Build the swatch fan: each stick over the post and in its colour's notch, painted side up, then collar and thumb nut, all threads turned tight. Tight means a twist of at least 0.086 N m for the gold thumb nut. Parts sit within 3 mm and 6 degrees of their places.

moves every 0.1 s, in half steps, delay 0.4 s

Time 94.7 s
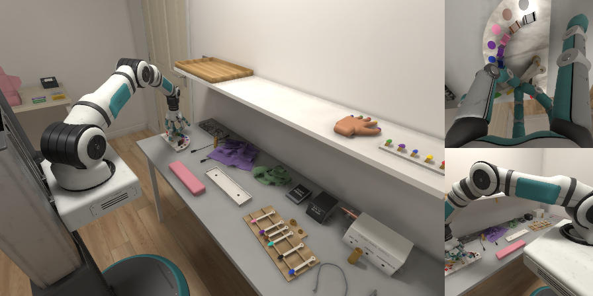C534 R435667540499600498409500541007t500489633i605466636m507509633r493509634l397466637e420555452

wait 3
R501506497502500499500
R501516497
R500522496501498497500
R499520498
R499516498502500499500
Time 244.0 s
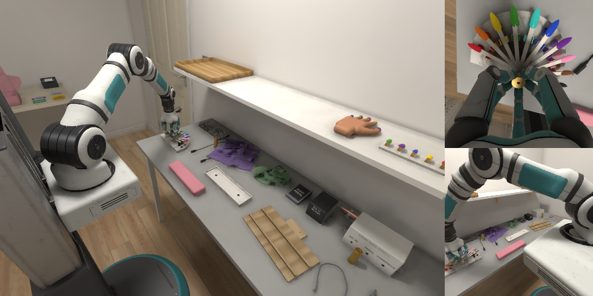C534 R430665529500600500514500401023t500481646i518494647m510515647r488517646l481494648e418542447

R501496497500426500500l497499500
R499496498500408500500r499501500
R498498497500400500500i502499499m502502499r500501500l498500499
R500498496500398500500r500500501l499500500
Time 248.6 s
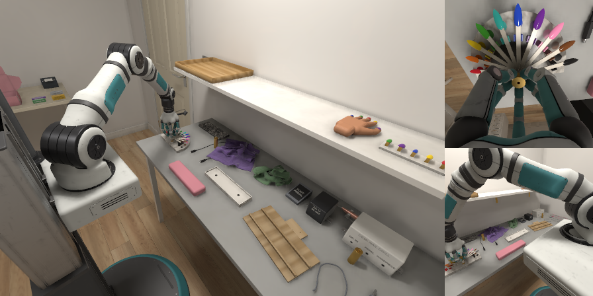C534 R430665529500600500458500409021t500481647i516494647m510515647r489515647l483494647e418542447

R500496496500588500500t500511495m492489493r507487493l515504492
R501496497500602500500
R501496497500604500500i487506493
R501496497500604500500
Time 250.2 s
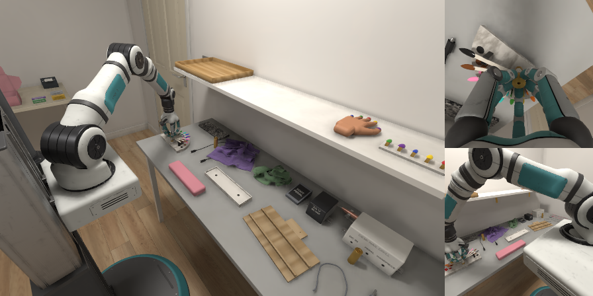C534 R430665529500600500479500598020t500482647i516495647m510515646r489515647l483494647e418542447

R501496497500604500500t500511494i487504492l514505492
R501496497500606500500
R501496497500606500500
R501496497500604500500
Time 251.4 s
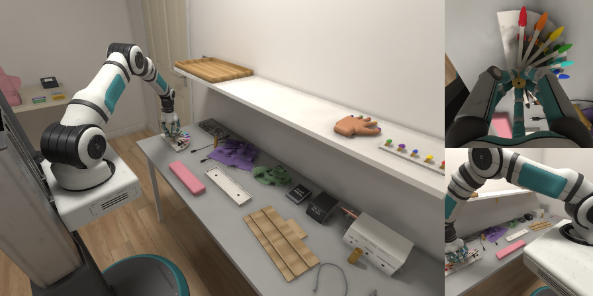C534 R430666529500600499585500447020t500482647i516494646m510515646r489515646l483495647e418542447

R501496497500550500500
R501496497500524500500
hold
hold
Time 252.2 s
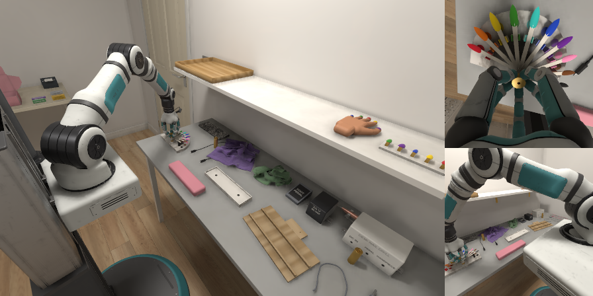C534 R430666529500600500513500401020t500482647i516494646m510515646r489515646l483495647e418542447

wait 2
R500494496500498500500t500507497i493503496m496494497r503492496l508503496
Rt500501500i499500500m500499500r500499500l501500500
R500494496500496500500t500499500i501500500m500501500r500501500l499500500
R499496498500496500500m500501500r500501500
R499496498500494500500t500500499i501500499m501501499r499501499l499500499
R501496497500488500500t500499499
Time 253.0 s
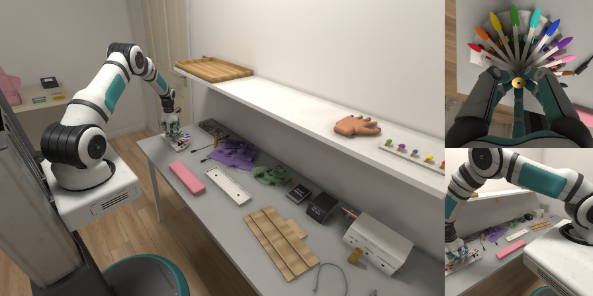C534 R430665529500600500514500401021t500481647i517494647m511515647r489515647l483494647e418542447

R500498496500472500500t500496499i504498499m503503499r497503499l496499499
R500498496500452500500t500494499i505498500m503504500r497504500l495499500
R499498498500426500500t500496500i504499500r498503501l496499500
R499498498500408500500t500499500m501501500
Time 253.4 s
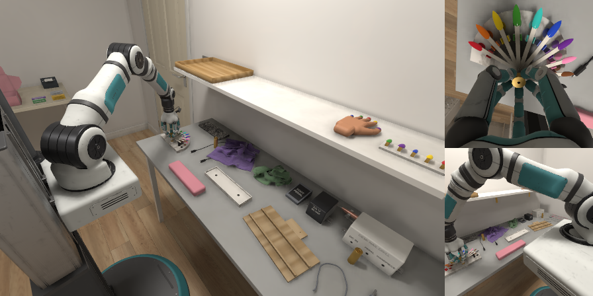C534 R430665529500600500519500402025t500479647i519494647m512517646r488516646l481494647e418542447

R501498497500400500500
R501496497501398502500
R501496497501396502500m500500501
R501498497500396500500
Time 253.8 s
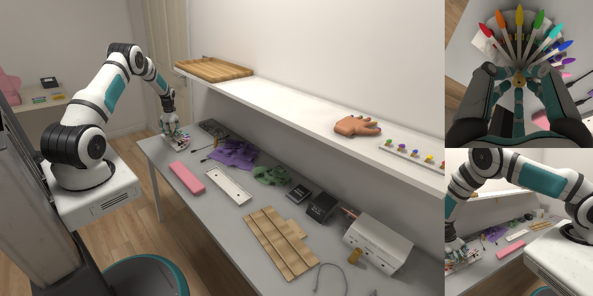C534 R430665529500600500565500424034t500475647i523492646m514520646r486520647l477493647e418542447

R501498497500396500500
R499498498500398500500
R501498497500398500500
R500498496500396500500
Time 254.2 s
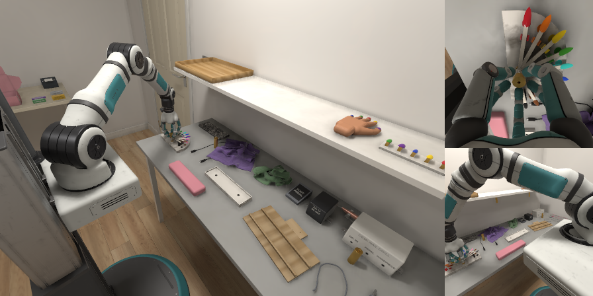C534 R430665529500600500598500481033t500475647i523492646m514520647r486520647l477493647e418542447

R500496496500396500500
R499496498500398500500
R499498498500398500500
R501498497501398502500
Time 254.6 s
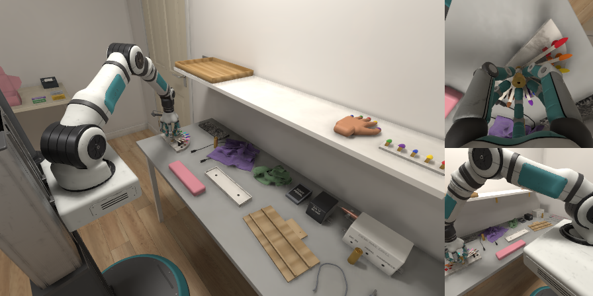C534 R430665529500600499578500563033t500475647i523492646m514520647r486520647l477493647e418542447

R501498497501396502500
R501496497500396500500
R501498497502398499500
R501498497500398500500
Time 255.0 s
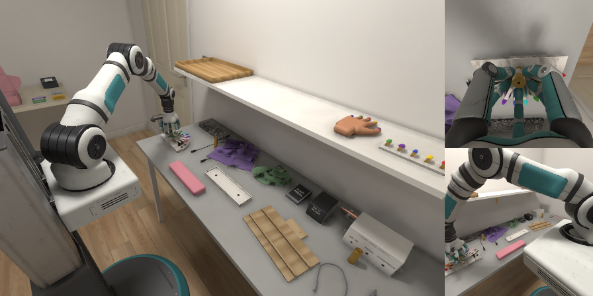C534 R430665529500600500513500599033t500475647i523492646m514520647r486520647l477493647e418542447

R500496496500396500500
R499496498500396500500
R499498498502398499500
R501498497500398500500
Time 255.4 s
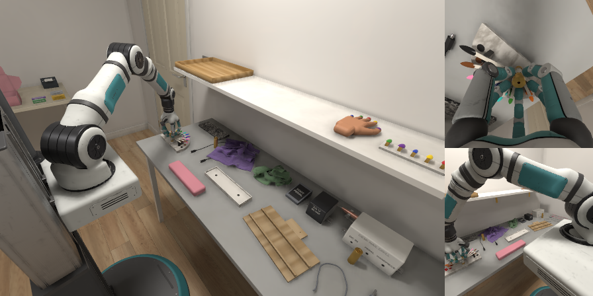C534 R430665529500600500440500580033t500475647i523492646m514520647r486520647l477493647e418542447

R500496496500396500500
R501498497500396500500
R499498498500398500500
R501498497500398500500
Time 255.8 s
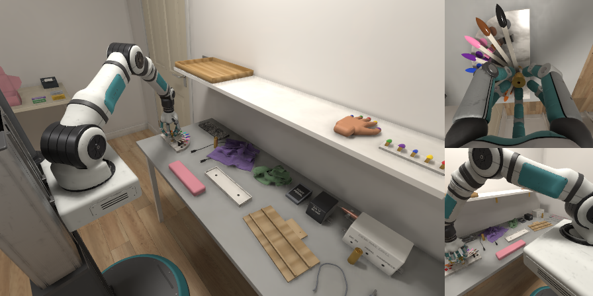C534 R430665529500600500401500516033t500475647i523492646m514520647r486520647l477493647e418542447

R501496497502398499500
R501496497502412499500
R498498497500432500500
R498498497500458500500
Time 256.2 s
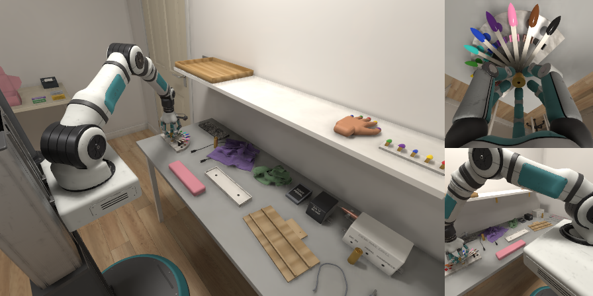C534 R430665529500600499418500443033t500475647i523492646m514520647r486520647l477492647e418542447

hold
hold
R501498497501500502500m499499500r501499500l501500500
Rt500504500i496501500m497496500r503496500l504501500
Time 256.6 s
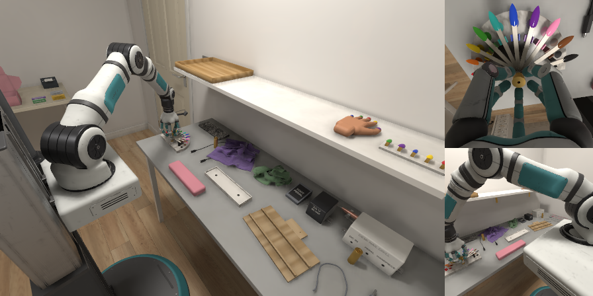C534 R430665529500600500457500410033t500475647i523492646m514520647r486520647l477492647e418542447

R501498497500500500500t500505500m496495500r504495500l505502500
Rt500505500i496502500m496495499l505502500
Rt500505500i495502500m496495499r504495499l505502500
Rt500505500m499499499r504495499l505502499
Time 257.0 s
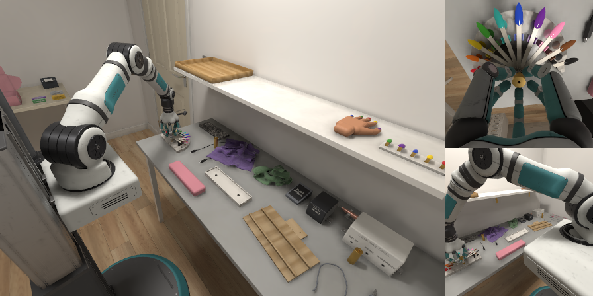C534 R430665529500600500458500409031t500476647i523493646m514519647r486519647l478493647e418541447

Rt500500499i498501500r501499499l501500499
Rt500504498i495501497m496494497r503495497l506502497
Rt500507496i490503494m492489494r506490494l511503494
Rt500511495i486504492m490486492r509487492l515505492
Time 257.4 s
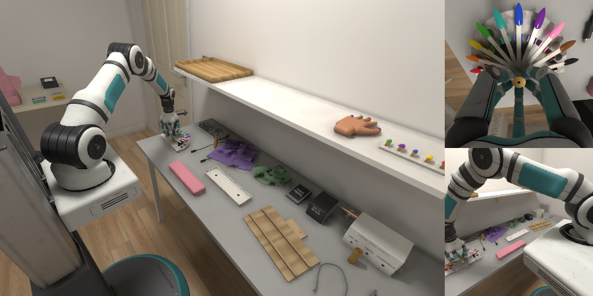C534 R430665529500600500458500409022t500481648i518494647m511516648r490515648l482494648e418541447

R501496497t500510495i487504493r509488492
R501496497500518500500m491488492
R501496497500542500500
R501496497500570500500
R501496497500592500500
R501496497500604500500
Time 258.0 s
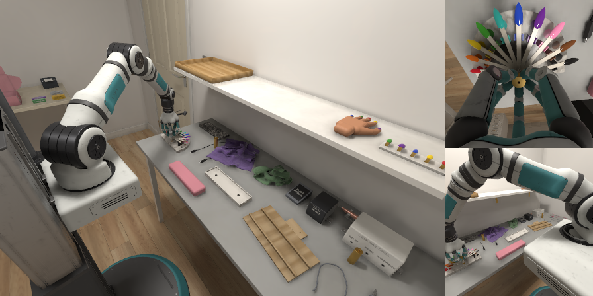C534 R430665529500600500457500410019t500482647i517494646m511515647r490514647l483494647e418542447

R501496497500606500500
R501496497500606500500
R501496497500608500500
R501496497500608500500
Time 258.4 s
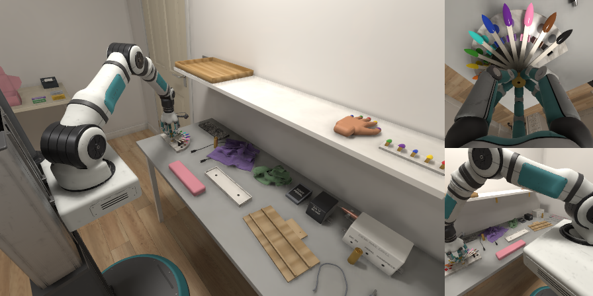C534 R430665529500600500410500456019t500482647i517494646m511515647r490514647l483494647e418542447

R500496496500606500500
R500496496500606500500
R500496496500608500500
R500496496500608500500
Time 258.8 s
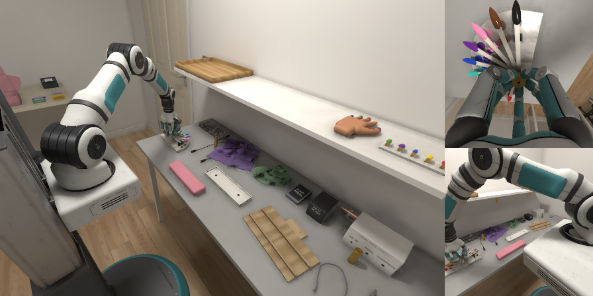C534 R430665529500600500406500533020t500482647i517494646m511515647r490514647l483494647e418542447

R500496496500608500500l513506493
R500496496500606500500
R500496496500606500500
R500496496500608500500
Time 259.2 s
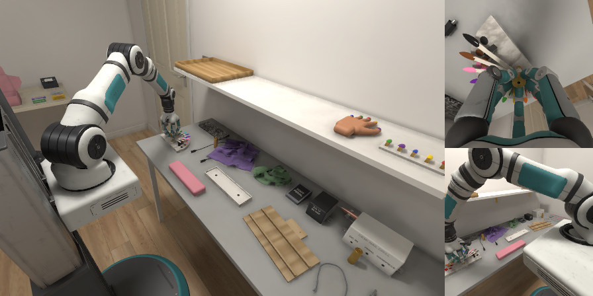C534 R430665529500600500458500591020t500482646i517494646m511515647r490514647l483494647e418542447

R500496496500608500500
R500496496500606500500
R498496497500606500500r507488493
R498496497500608500500
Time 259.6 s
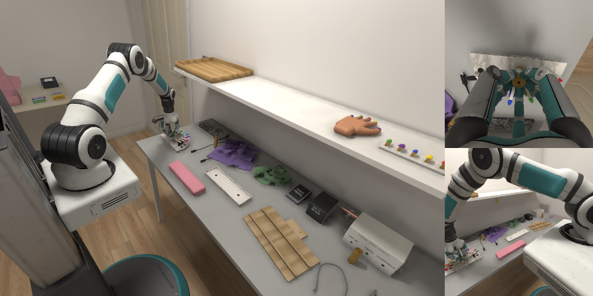C534 R430665529500600500536500593020t500482646i517494646m511515647r491514647l483495647e418542447

R498496497500608500500
R498496497501606502500
R498496497501606502500
R501496497500608500500
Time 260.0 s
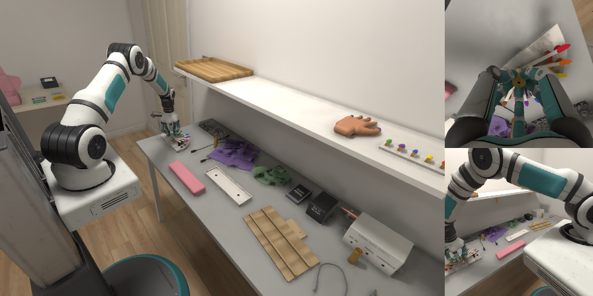C534 R430665529500600500592500539020t500482646i517494646m511515647r491514647l483495647e418542447

R499496498500608500500
R499496498502608499500
R499496498502608499500
R499496498500600500500
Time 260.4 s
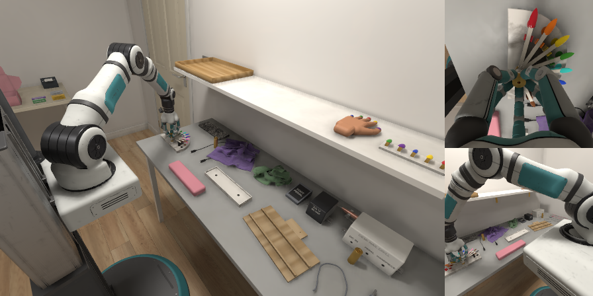C534 R430666529500600500596500471020t500482646i517495646m511515647r490514647l483495647e418542447

R501496497500580500500
R501496497500556500500
R501496497500528500500
hold
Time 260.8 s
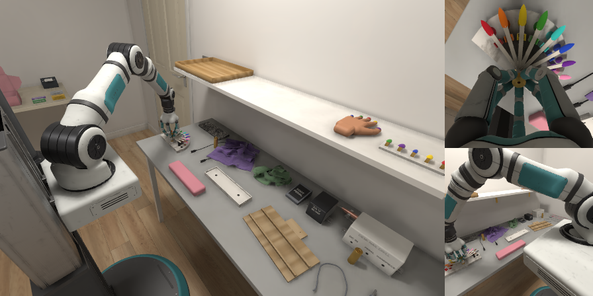C534 R430666529500600500539500408020t500482646i517495646m511515647r490514647l483495647e418542447

hold
Rt500508496i490504494m491489493r506489494l511504494
R501496497500496500500t500503499i496502498m496495498r502495498l505502498
Rt500499500i500499500m501500500r500501500l499500500
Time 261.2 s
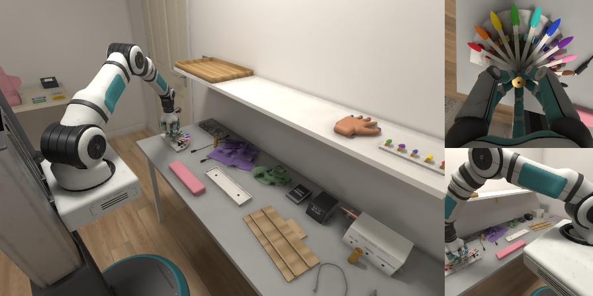C534 R430666529500600500514500401020t500482646i517495646m511515647r490514647l483495647e418542447

R501496497502496499500i501499500m501500500
R501498497502492499500m501501500r500501500
R499498498500486500500t500499499i501500499m501501499l500500499
R501498497500470500500t500498499i502499499m501502499r499502499l498500499
R500498496500450500500t500495500i505498500m503504499r496505499l495499499
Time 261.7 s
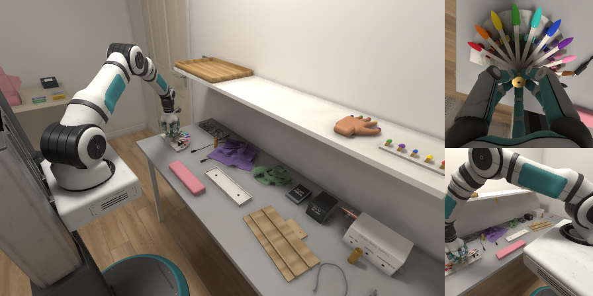C534 R430665529500600499515500401022t500480647i518494647m511516648r489515647l481494647e418542447

R500496496500424500500r496506499l494498500
R499496498500404500500i503499501m502502500r497504500l497499500
R499498498500396500500r499501500
R501498497500394500500
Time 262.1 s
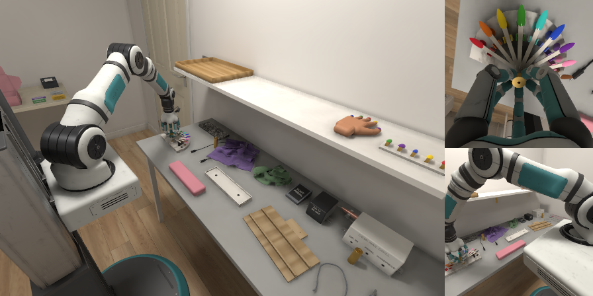C534 R430665529500600500532500405025t500479646i520494646m512517647r489516647l480494647e418542447

R501498497500394500500
R501496497500394500500
R501498497500394500500
R501498497500394500500
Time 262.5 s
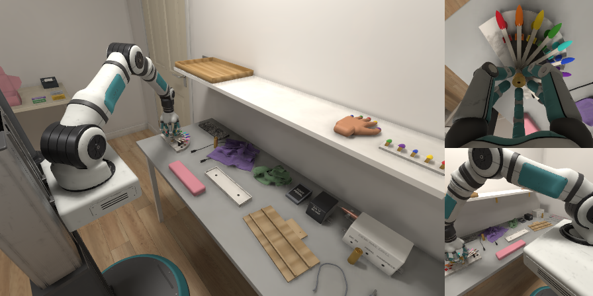C534 R430665529500600500586500449034t500475647i524492647m515520647r485520646l476493647e418542447

R501498497500396500500
R500498496500396500500
R498496497500394500500
R499496498500394500500
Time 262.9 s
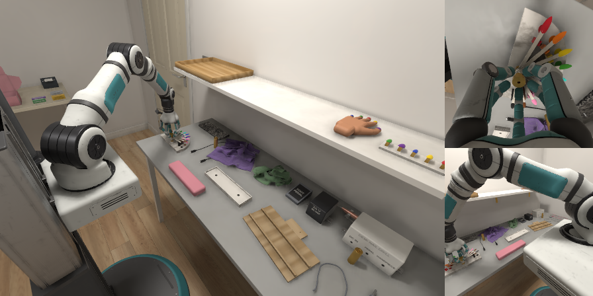C534 R430665529500600500597500526033t500475647i524492647m515520647r486520646l476493647e418542447

R499498498500394500500
R501498497500394500500
R501498497500394500500
R501496497500394500500
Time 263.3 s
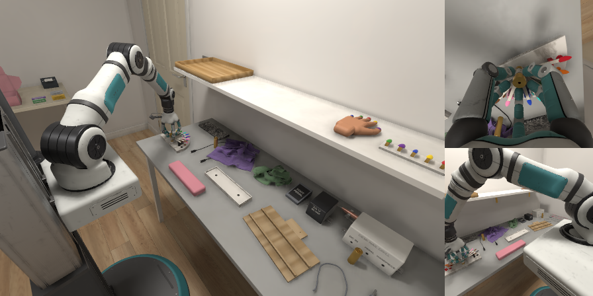C534 R430665529500600500550500586033t500475647i524492647m515520647r486520646l476493647e418541447

R501498497500394500500
R501498497500394500500
R501498497500396500500
R499496498500396500500
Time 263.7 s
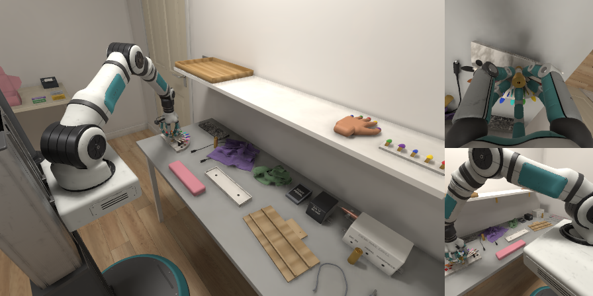C534 R430665529500600500474500597033t500475647i524492647m515520647r486520646l476493647e418542447

R500496496500394500500
R500498496502394499500
R501498497502394499500
R499498498500394500500
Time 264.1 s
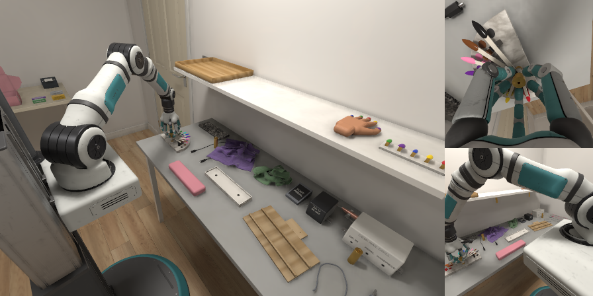C534 R430665529500600500413500550033t500475647i524492647m515520647r486520646l476493647e418542447

R499498498500394500500
R501498497500394500500
R501496497500406500500
R501496497500426500500
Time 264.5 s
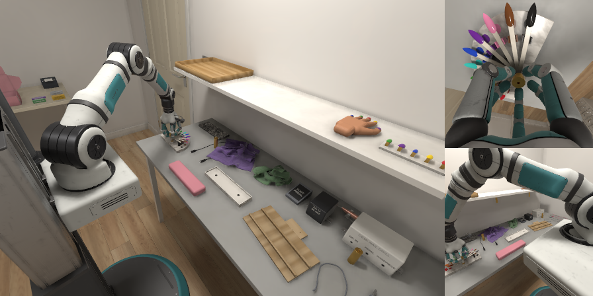C534 R430665529500600500404500473033t500475647i524492647m515520647r486520646l476493647e418542447

R500498496500454500500
R500498496502480499500
hold
hold
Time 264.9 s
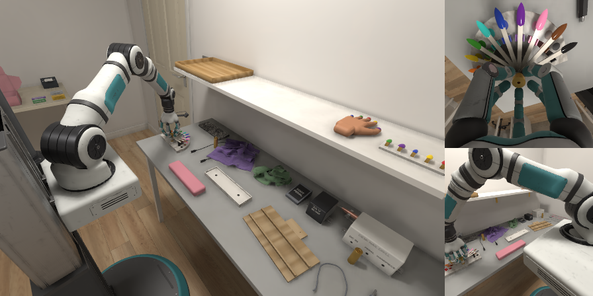C534 R430665529500600500446500416033t500475647i524492647m515520647r486520646l476493647e418542447

hold
Rt500504500i496501500m498497500r502497500l504501500
Rt500505500i495502500m497496500r503496500l505501500
Rt500505500i495502500m497496500
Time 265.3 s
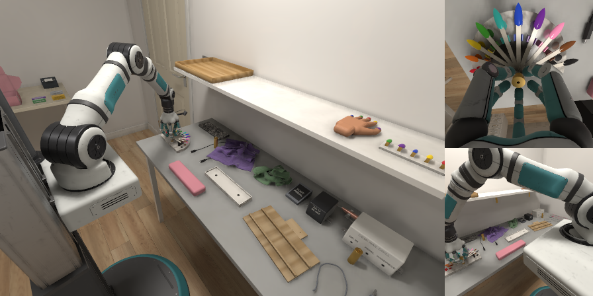C534 R430665529500600500459500409033t500475647i524492647m515520647r486520646l476493647e418541447

Rt500505500i495502500m497496500r503496500l505501500
Rt500505500i495502500m497496500r503496500l505502500
Rt500500499i497501500m497496500r503496500l501500500
Rt500502499i497501499m499499499r501499499l502501499
Rt500506497i492502496m496495496r504494496l508502496
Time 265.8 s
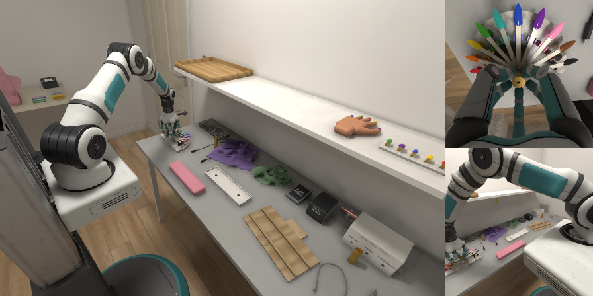C534 R430665529500600500458500409025t500480647i519494647m512516647r488517646l480493647e418541447

Rt500510495i487504492m493491493r507491493l513504493
R499498498t500512494i485505491m491489492r509488492l516505491
R499498498500514500500t500511495m492489493l515504492
R499496498500536500500t500510495i486503492r508489493
R501496497500564500500i485503492
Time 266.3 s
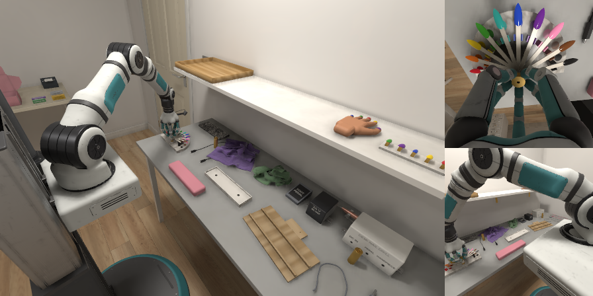C534 R430665529500600500458500409020t500481647i518495647m511514647r489515647l481494647e418541447

R501496497501588502500
R501496497501600502500
R501496497500604500500
R499496498500604500500
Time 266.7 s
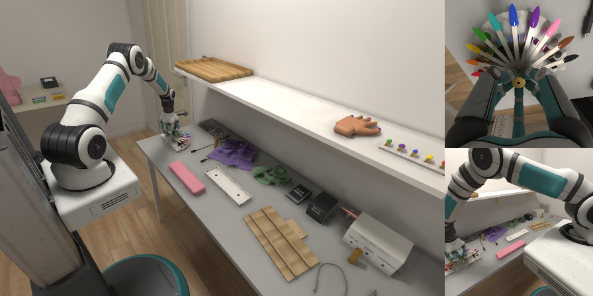C534 R430666529500600500442500418019t500482647i517495647m511514646r490514646l482495646e418542447

R499496498500604500500
R501496497500604500500m491490493l515502493
R501496497500604500500
R501496497500604500500
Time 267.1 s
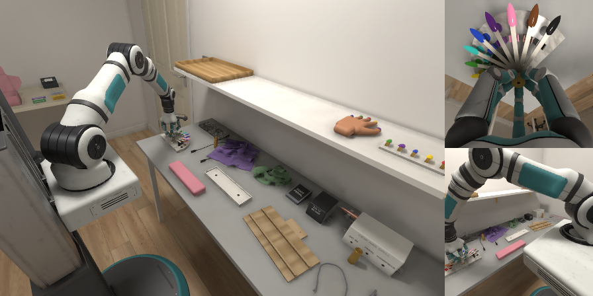C534 R430666529500600500402500479019t500482646i517495647m511514646r490514646l482495646e418542447

R501496497500604500500
R501496497500606500500
R501496497500606500500
R501496497500604500500
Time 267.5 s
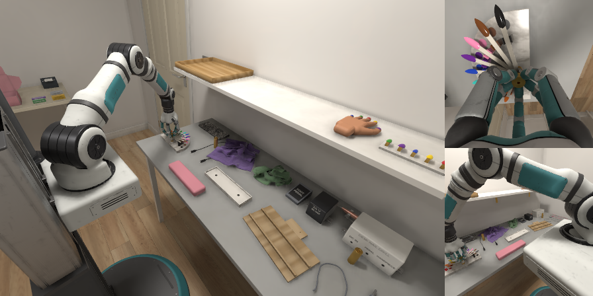C534 R430666529500600500415500553019t500482646i517495647m510514646r490514646l482495647e418542447

R501496497500604500500
R500498496500604500500
R500496496502604499500i485502492l515501492
R500496496502604499500
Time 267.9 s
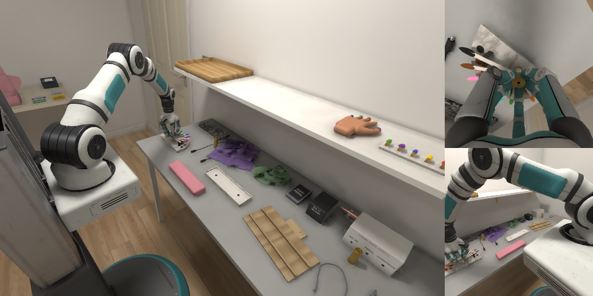C534 R430666529500600500478500597019t500482646i517495647m510514646r490514646l482495647e418542447

R500498496501604502500
R500496496501604502500
R500496496500604500500
R500498496500604500500
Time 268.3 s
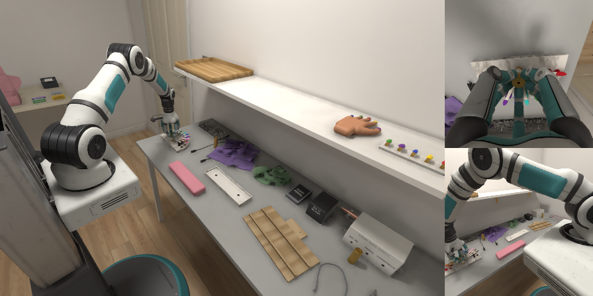C534 R430666529500600500544500590019t500482646i517495647m510514646r490514646l482495647e418542447

R500496496500604500500
R500496496500606500500
R500498496500606500500
R500496496500604500500
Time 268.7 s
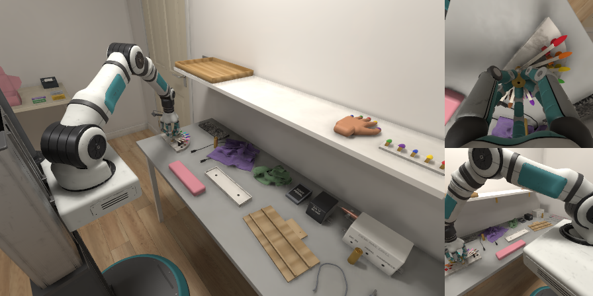C534 R430666529500600500597500524019t500482646i517495647m510514646r490514646l482494647e418542447

R500496496500604500500
R498498497500604500500
R498496497500596500500
R499496498500578500500
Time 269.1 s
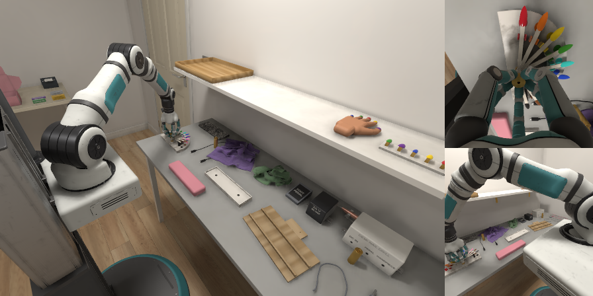C534 R430666529500600500586500449019t500482647i517495647m511514646r490514646l482494647e418542447

R499496498500554500500
R501496497500526500500
hold
hold
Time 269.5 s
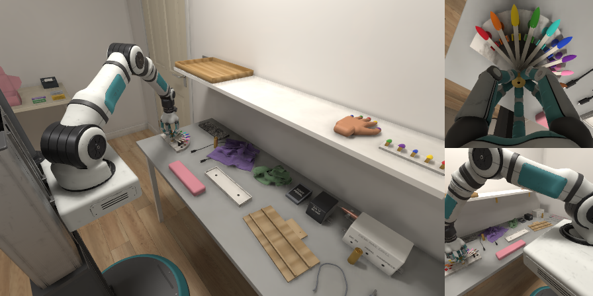C534 R430666529500600500530500405019t500482647i517495647m511514646r490514646l482494647e418542447

R499496498502498499500t500506497i491501495m494494496r505494496l509501495
R498496497502496499500t500501499i498500499m499499499r501499499l502500499
R499496498500496500500t500499500i501500500m501500500r500501500l499500500
R499498498500496500500m501501500r500501500
